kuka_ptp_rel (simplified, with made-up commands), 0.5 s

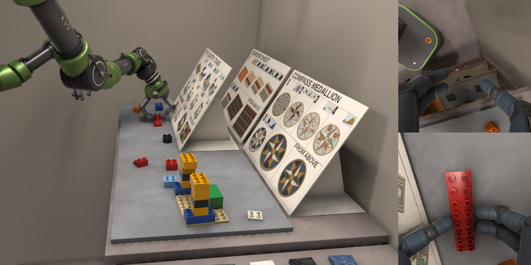R joints -34 30 63 -37 -78 -111, 610 59 20, -1 0 -100, -84 54 1, 30, tips 0 -24 129, 12 23 131, -12 23 130. L joints 8 -11 128 -16 -80 -157, 429 300 90, 0 0 -100, 84 55 0, 47, tips 0 32 145, 12 -32 146, -12 -32 146. Torso joints 646. Base. Camera -182 -1148 495, 60 72 -34, 78 -63 3

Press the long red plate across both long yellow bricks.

R: PTP_REL {A1 -0.03, A2 0.07, A3 -0.11, A4 -0.01, A5 0.01, A6 0.05}
R: GRIP(13.1)
R: SET_thumb({thumb_x 0.0, thumb_y 9.2, thumb_z 0.0})
R: SET_index({index_x 0.0, index_y -9.1, index_z 0.1})
R: SET_middle({middle_x 0.0, middle_y -9.0, middle_z 0.1})
L: GRIP(47.2)
